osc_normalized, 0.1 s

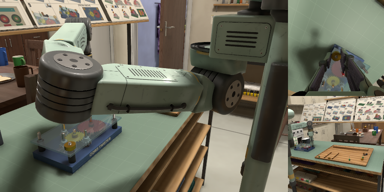R 624 37 80, 0 -1 -100, -86 -51 1, 26. Base. Camera 127 559 384, 44 -82 -36, -88 -47 0

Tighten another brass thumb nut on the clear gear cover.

[0.000, 0.000, 0.000, 0.000, -0.002, -0.328, 0.63, 0.000, 0.000, 0.000]
